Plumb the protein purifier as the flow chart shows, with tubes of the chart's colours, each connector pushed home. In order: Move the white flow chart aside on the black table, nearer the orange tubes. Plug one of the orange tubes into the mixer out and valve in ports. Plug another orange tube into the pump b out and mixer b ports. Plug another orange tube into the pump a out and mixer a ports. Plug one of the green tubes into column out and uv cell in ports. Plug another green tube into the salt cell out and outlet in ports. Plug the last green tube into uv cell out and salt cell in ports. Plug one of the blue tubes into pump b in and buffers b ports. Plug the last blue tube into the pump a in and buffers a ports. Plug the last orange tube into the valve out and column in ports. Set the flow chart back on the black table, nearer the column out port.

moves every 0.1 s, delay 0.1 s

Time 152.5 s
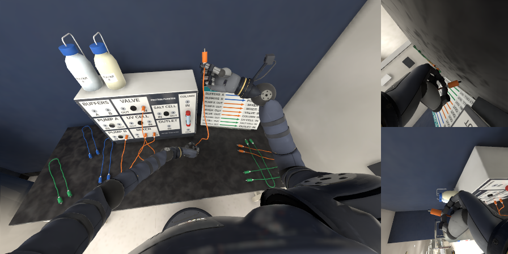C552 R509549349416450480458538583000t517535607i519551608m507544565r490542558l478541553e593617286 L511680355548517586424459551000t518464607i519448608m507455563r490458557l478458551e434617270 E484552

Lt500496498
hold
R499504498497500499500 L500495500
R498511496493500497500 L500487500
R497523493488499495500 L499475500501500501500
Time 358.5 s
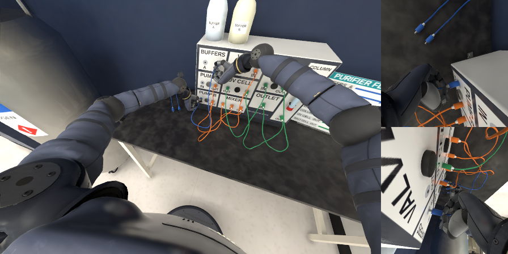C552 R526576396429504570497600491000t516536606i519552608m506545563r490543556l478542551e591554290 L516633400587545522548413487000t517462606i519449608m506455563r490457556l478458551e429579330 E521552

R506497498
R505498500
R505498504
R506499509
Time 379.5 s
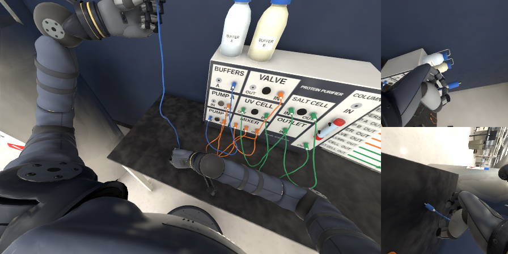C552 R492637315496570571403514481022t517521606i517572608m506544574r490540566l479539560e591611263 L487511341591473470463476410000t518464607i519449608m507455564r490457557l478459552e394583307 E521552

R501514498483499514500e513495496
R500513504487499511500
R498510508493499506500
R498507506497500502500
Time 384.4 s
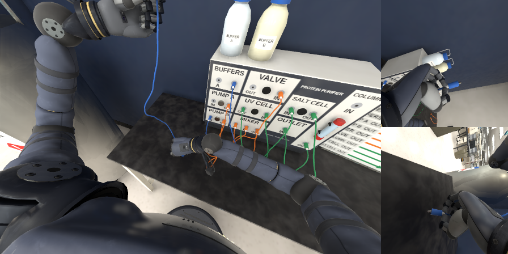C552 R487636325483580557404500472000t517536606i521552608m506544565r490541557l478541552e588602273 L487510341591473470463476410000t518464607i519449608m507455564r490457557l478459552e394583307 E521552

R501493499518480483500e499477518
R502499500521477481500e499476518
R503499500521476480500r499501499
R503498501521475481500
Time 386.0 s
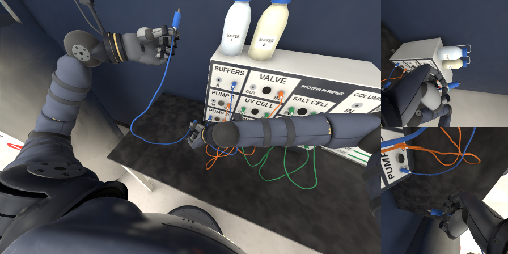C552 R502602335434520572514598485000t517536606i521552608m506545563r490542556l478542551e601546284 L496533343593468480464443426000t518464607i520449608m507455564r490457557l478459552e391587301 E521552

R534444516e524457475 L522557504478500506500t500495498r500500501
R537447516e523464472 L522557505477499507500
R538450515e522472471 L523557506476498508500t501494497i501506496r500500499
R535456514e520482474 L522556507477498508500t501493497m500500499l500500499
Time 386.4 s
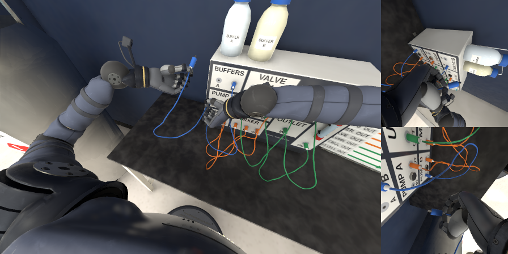C552 R518579342434520573514598485000t517536606i521552608m506545563r490542556l478542551e612531273 L505558346596472491471419449000t518464607i520449608m507455564r490458558l479459552e393591300 E521552

R530464512e515490480 L521556508478498509500t500492496i501507495
R523474509e511495486 L521556509478498510500i501508495r500499499
R516482506e507496490 L521555509479498511500t501491495m500500499
R508492503 L520554509480498511500
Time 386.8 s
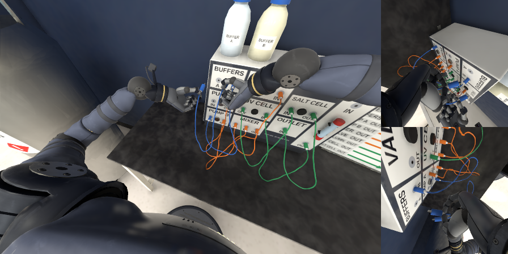C552 R528567346434520572513598485000t517536606i521552608m506545563r490542556l478542551e616528266 L515583350599484501484404478000t518464607i521449608m507455563r490457556l478459551e401597304 E521552

R503497501 L520551510481497511500
L518543510483497511500
L516533510486497510500
L514519510491498507500
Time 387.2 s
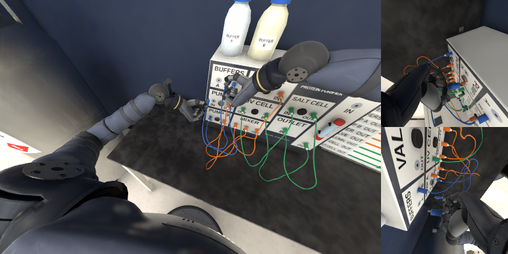C552 R529566346434520572513598485000t517536606i521552608m506545563r490542556l478542551e617528265 L523602354600500507500400503000t518464606i522449608m507455563r490457556l478459551e411601309 E521552

L512507510496499503500t501493497i499507496
L507501507t500495498i498505497
L502499503499500501500t500496498i497504498m500500501
L500499500t501496498r500501501l500500501
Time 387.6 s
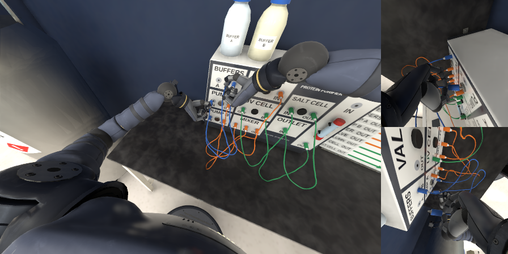C552 R529566346434520572513598485000t517536606i521552608m506545563r490542556l478542551e616528265 L526604357600503508503400507000t516464606i520449608m507455563r490457556l478459551e416601312 E521552

Lm500500502
hold
hold
hold
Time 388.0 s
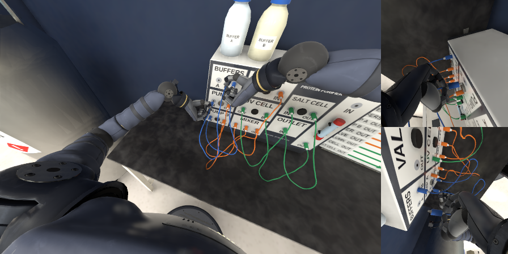C552 R529566346434520572513598485000t517536606i521552608m506545563r490542556l478542551e617528265 L526604357600504508503400507000t516464607i519449608m507455565r490458557l478459552e416601312 E521552

hold
hold
L501500499497499501500
L502500499494497502500
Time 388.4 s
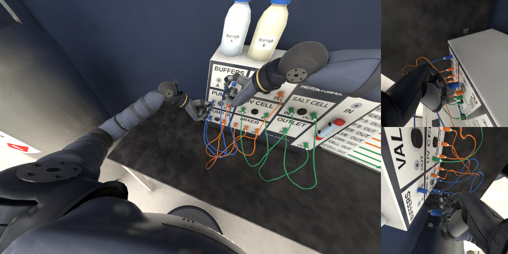C552 R529566346434520572513598485000t517536606i521552608m506545563r490542556l478542551e617528265 L526604357600504508504400509000t516464607i519449608m507455565r490458557l478459552e417601313 E521552

L502500502
L502501504
L502500505
L502500505
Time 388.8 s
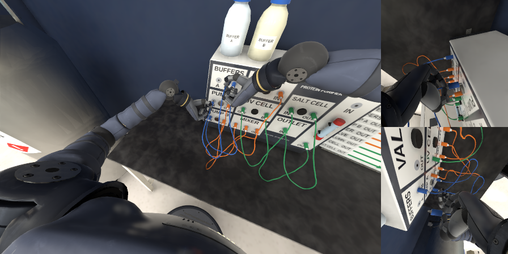C552 R529566346434520572513598485000t517536606i521552608m506545563r490542556l478542551e617528265 L527604359599506510505401513000t516464607i519449608m507455565r490458557l478459552e418601314 E521552

L502499507
L503499510
L504499515500500500500t502495498i501505497
L506499520i501506496m500500499l501500500
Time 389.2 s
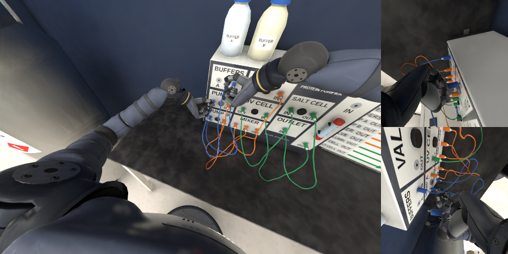C552 R529566346434520573514598486000t517536606i521552608m506545563r490542556l478542551e617528266 L528604362599506509505401513000t515464606i519448608m507455565r490458557l478459552e421601316 E521552

L505500518t503493498r500499499
L504500512t504493497i502508495l500500499
L502499508t503493497m500500499
L500500504t503492496i502510495
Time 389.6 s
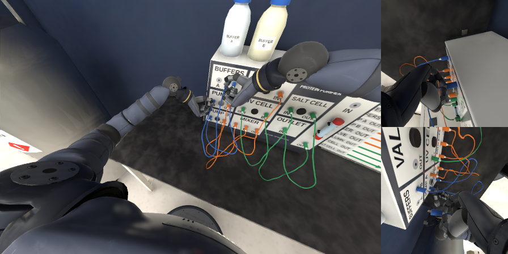C552 R529566346434520573514598486000t517536606i521552608m506545563r490542556l478542551e617528267 L529604364599506509505401513000t515463606i519447608m507455564r490457557l478459551e422600317 E521552

L498500499
L497500495
L498500495
L498500496t503492496
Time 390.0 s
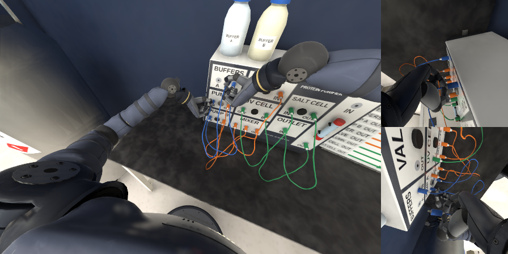C552 R529566346434520572513598485000t517536606i521552608m506545563r490542556l478542551e616528265 L528604361599506510504401513000t516463607i519448608m507455563r490457556l478459551e420601315 E521552

hold
hold
Lt501491495
hold
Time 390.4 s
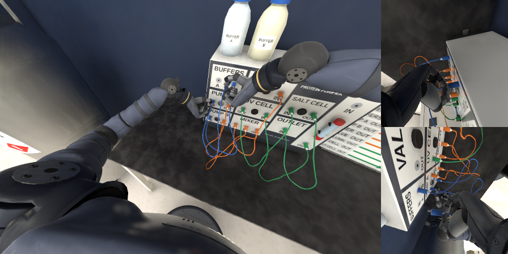C552 R529566346434520572513598485000t517536606i521552608m506545563r490542556l478542551e616528265 L528604361599506510504401513000t518464607i519449608m507455563r490457556l478459551e420601315 E521552

hold
hold
hold
R496503502498500496500 L498500498t501493496i502506496
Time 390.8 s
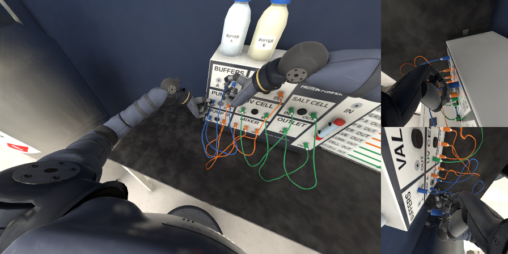C552 R529566346434520572513598485000t517536606i521552608m506545563r490542556l478542551e616528265 L528604361599506510504401513000t517463607i519449608m507455563r490457556l478459551e420601315 E521552

R492507506495499491500 L497500498t500500498i500496498m500501503r500501502l501500501
R485515511493499486500 Lt499510500i498485500m499501509r500501505l501502505
R482522516493499482500 L494500501t499515501i496481500m499499508r500502505l501503506
R486526521495499482500 L487501500t499514501i497484501m500500506l500502506
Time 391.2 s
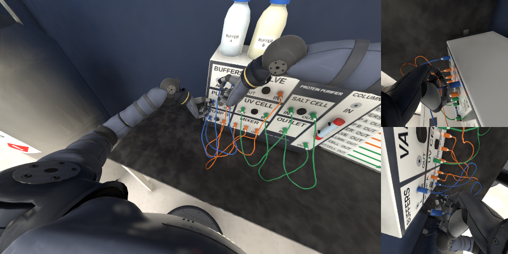C552 R524573351438538569532592478000t517537606i521552608m506545563r490542556l478542551e605524275 L527604361599506510505401513010t517471607i519436608m506456571r490458561l479461555e419601315 E521552

R493525524497500486500 L478498499501501501500t500507500i498492500m500500504r500500502l500500504
R499518522 L469486495508508505500r500500502l501500502
R501508517500500497500 L463472492515516509500l501500501
R502502509500500499500 L463458490522524513500r500500502
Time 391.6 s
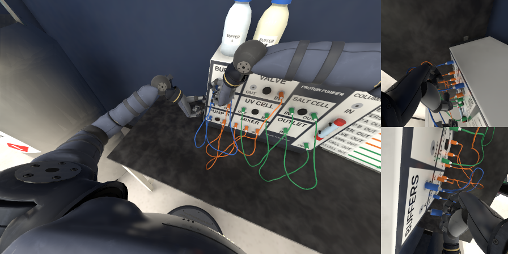C552 R522581360444548568544586475000t517537606i521552608m506545563r490542556l478542551e596525282 L514599359599512500512401501021t517478607i517428608m506456574r490459563l479461559e410595313 E521552

L466450489526529516500
L467447489528531517500r500500502
L467446489528531516500
L466446488527531515500r500501501
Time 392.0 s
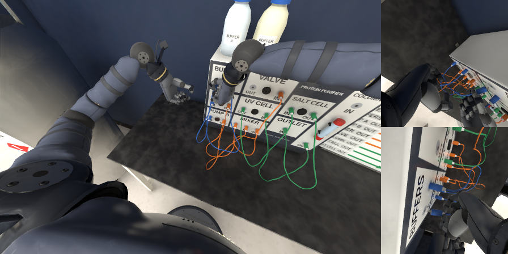C552 R522581361444548568544586475000t517537606i521552608m506545563r490542556l478542551e595526283 L499579353586541469525414455021t517478607i517428608m506456574r490459565l479461559e405579319 E521552

L465447488526530515500e493460508
L469453488523527513500e489458503
L475462490519522510500e487462498
L484475492514516507500e488472495
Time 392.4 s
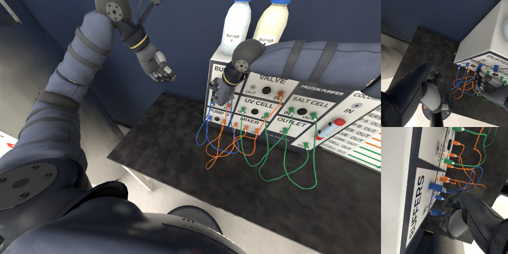C552 R522581361444548568544586475000t517537606i521552608m506545563r490542556l478542551e595526283 L485560348561568459514440421021t517478607i517428608m506456574r490460566l479461559e401562321 E521552

L491486495509511505500e492482496
L497494499505506502500e495491497
hold
L500500500
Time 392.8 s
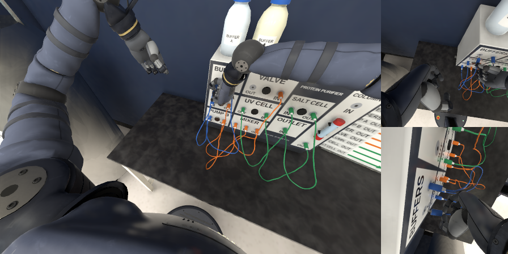C552 R522582361444548568544586475000t517537606i521552608m506545563r490542556l478542551e595526283 L482557347554574460508448415021t517478607i517428608m506456574r490460566l479461559e399557319 E521552

hold
hold
hold
R501499501
R502499503
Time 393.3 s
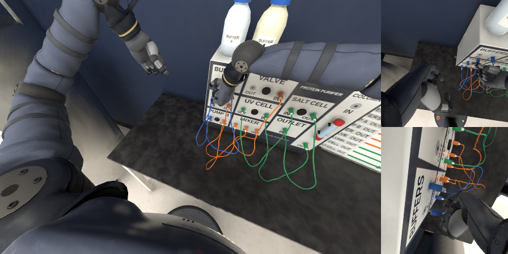C552 R523582361444548568544586475000t517537606i521552608m506545563r490542556l478542551e595526283 L482557347554574460508448415021t517478607i517428608m506456574r490460566l479461559e399557319 E521552

R502499504
R502499504
R501500503
R501500502
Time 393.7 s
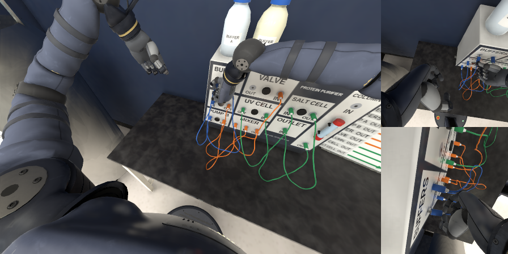C552 R523581362444548568544586475000t517537606i521552608m506545563r490542556l478542551e595526283 L482557347554574460508448415021t517478607i517428608m506456574r490460566l479461559e399557319 E521552

R502497501
R502495500
R502493500
R502493500
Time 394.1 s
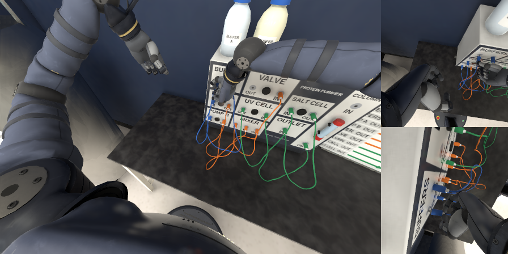C552 R524580362444548568544586475000t517537606i521552608m506545563r490542556l478542551e595526283 L482557347554574460508448415021t517478607i517428608m506456574r490460566l479461559e399557319 E521552

R502493500
R503493501
R503495503
R504497505
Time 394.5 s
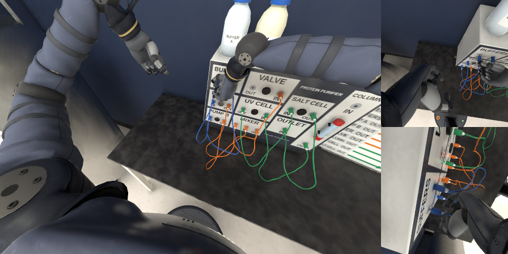C552 R524578362444548567544586475000t517536606i521552608m506545563r490542556l478542551e596525282 L482557347554574460508448415021t517478607i517428608m506456574r490460566l479461559e399557319 E521552

L501500501
hold
R503499505
hold
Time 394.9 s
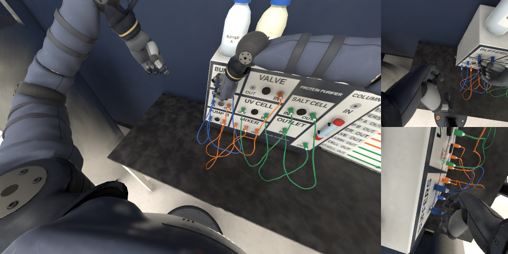C552 R524578362444548567544586475000t517537606i521552608m506545563r490542556l478542551e596525283 L482557347554574460508448415021t517478607i517428608m506456574r490460566l479461559e399557320 E521552

hold
hold
hold
R505499510
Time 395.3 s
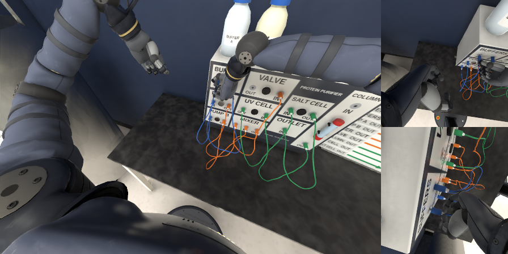C552 R524578362444548567544586475000t517537606i521552608m506545563r490542556l478542551e596525283 L482557347554574460508448415021t517478607i517428608m506456574r490460566l479461559e399557320 E521552

R507500515
R509499517
R510499518
R511499518
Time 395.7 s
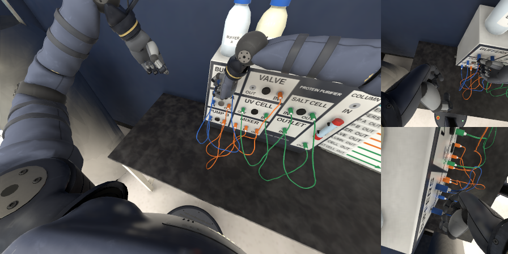C552 R525578365444549567544586475000t517537605i521552607m506545563r490542556l478542551e596527285 L482556347554574460508448415021t517478607i517428608m506456574r490460566l479461559e400557321 E521552

R509499514
R507499511
R505499507
R501499502
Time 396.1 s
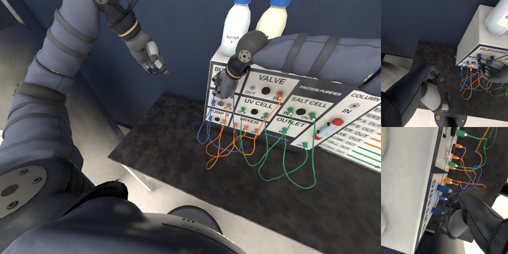C552 R525578365444548567544586475000t517537605i521552607m506545563r490542556l478542551e595526284 L482556347554574460508448415021t517478607i517428608m506456574r490460566l479461559e400557320 E521552

R499500498
R498500497
hold
Rt501507497i499493496r500501500
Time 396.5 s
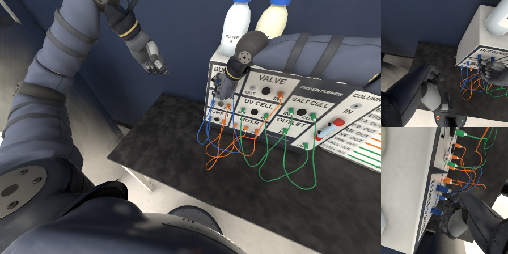C552 R524578363444548568544586475000t518537606i521552608m506545563r490542556l478542551e595525282 L482557347554574460508448415021t517478607i517428608m506456574r490460566l479461559e399557319 E521552

hold
Rt501508496i500492495
hold
hold
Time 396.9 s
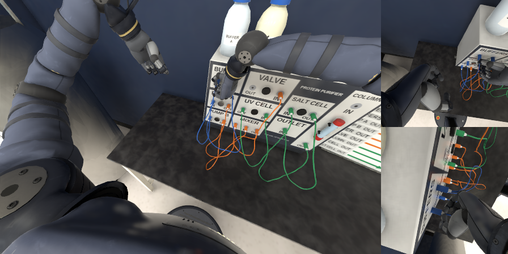C552 R524578363444548568544586475000t518537606i519552608m506545563r490543556l478542551e595525282 L482557347554574460508448415021t517478607i517428608m506456574r490460566l479461559e399557319 E521552

R499499497t501507497i502493496
Rt500501499i500501498m500500502r500499502l500500502
R499499497t500491501i498513500m500500506r500498506l501499503
R501498496t499487501i496519499m500497509r500498508l500499505
R506495491t499486501i497518500m500499508l500499504
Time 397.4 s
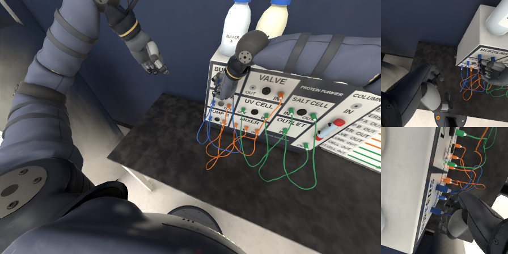C552 R524578363444548567544586475004t518532606i519560607m506544567r490541560l478541553e596525282 L482557347554574460508448415021t517478607i517428608m506456574r490460566l479461559e399557319 E521552

R512490486i497513499m500500505r500500505
R520484479500499499500t499497500i498507500r500500502l500500502e519487480
R527478472501497498500i499504500
R532472466501494496500i499501500m500500501l500500502
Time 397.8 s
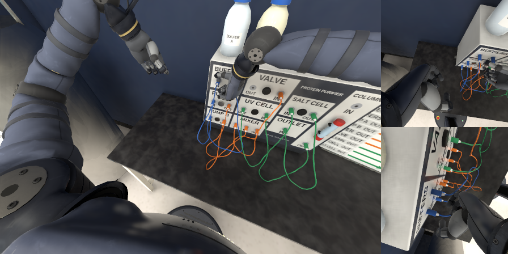C552 R530572355444548567545586476023t517522607i516576607m506543574r490540566l478540557e604520274 L482557347554574460508448415021t517478607i517428608m506456574r490460566l479461559e399557319 E521552

R534468462501492494500i500499500
R535466462501489492500i500496500l501500501
R535465463501487490500l501499501
R535465464502485488500i500497500
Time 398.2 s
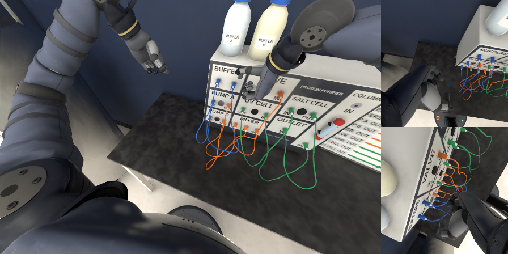C552 R545559340440552561556582485022t516522607i516574607m506543574r490540566l478540559e617516258 L482556347554574460508448415021t517478607i517428608m506456574r490460566l479461559e399557320 E521552

R535465464502483486500e518492460
R536465466502482484500e515492462
R535466468502481483500e512495466
R530471472501482484500
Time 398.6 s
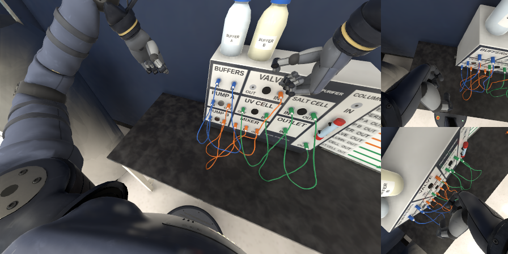C552 R560544324439563548573568504021t516522607i517573607m506543574r490540566l479539559e624514241 L482556347554574460508448415021t517478607i517428608m506456574r490460566l479461559e399557319 E521552

R525476477501485486500
R518481484501489490500
R512486489500493493500
R506492494500497496500
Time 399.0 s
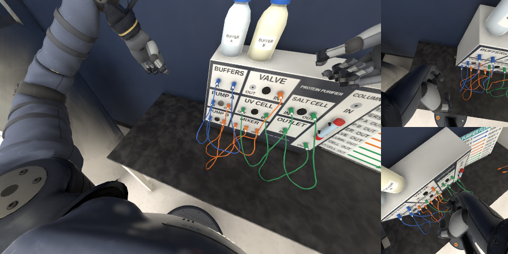C552 R570535315442573537582554520021t516522607i517573607m506543574r490540566l479539559e626514234 L482556347554574460508448415021t517478607i517428608m506456574r490460566l479461559e399557320 E521552

hold
hold
R500501500500500500500
hold
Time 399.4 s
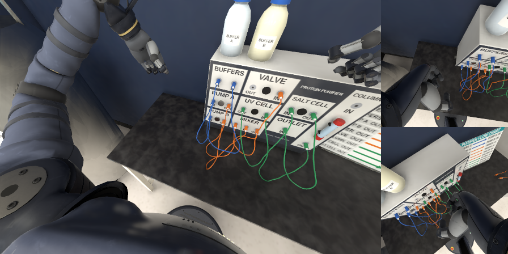C552 R571534314444574536583552522021t516522607i517573607m506543574r490540566l479539559e626513233 L482556347554574460508448415021t517478607i517428608m506456574r490460566l479461559e399557319 E521552

R500500500 B500500504
B500500512
B500500521
L498500500 B500500529
